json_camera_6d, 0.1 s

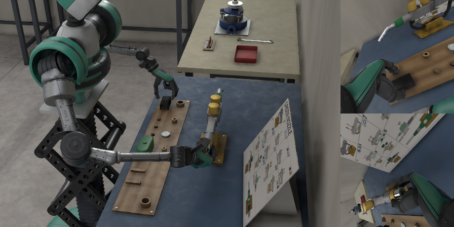R 134 114 1771, 17 -49 85, 63 72 29, 28, tips 15 27 124, 24 70 125, 7 71 125, -10 40 64, -21 39 57. L -23 -79 2235, 1 95 32, -99 -4 15, 52, tips 15 -13 124, 24 -80 125, 6 -80 125, -10 -40 66, -22 -40 59. Base. Camera 1969, -3 -85 -53
{"right": {"position": [0.134, 0.114, 1.771], "rotation": [0.760, -0.485, -0.433, 0.627, 0.724, 0.289], "gripper": 0.028, "thumb": [0.015, 0.027, 0.124], "index": [0.024, 0.070, 0.125], "middle": [0.007, 0.071, 0.125], "ring": [-0.010, 0.040, 0.064], "little": [-0.021, 0.039, 0.057]}, "left": {"position": [-0.023, -0.079, 2.235], "rotation": [-0.157, 0.315, -0.936, -0.988, -0.042, 0.152], "gripper": 0.052, "thumb": [0.015, -0.013, 0.124], "index": [0.024, -0.080, 0.125], "middle": [0.006, -0.080, 0.125], "ring": [-0.010, -0.040, 0.066], "little": [-0.022, -0.040, 0.059]}, "base": [0.000, 0.000, 0.000]}

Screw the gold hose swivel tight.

{"right": {"position": [0.136, 0.115, 1.769], "rotation": [0.971, -0.077, -0.224, 0.179, 0.859, 0.480], "gripper": 0.014, "thumb": [0.017, 0.049, 0.116], "index": [0.023, 0.058, 0.122], "middle": [0.006, 0.059, 0.121], "ring": [-0.010, 0.040, 0.061], "little": [-0.020, 0.039, 0.056]}, "left": {"position": [-0.024, -0.079, 2.235], "rotation": [-0.157, 0.315, -0.936, -0.988, -0.042, 0.152], "gripper": 0.052, "thumb": [0.015, -0.013, 0.124], "index": [0.024, -0.080, 0.125], "middle": [0.006, -0.080, 0.125], "ring": [-0.010, -0.041, 0.066], "little": [-0.022, -0.040, 0.059]}, "base": [0.000, 0.000, 0.000]}
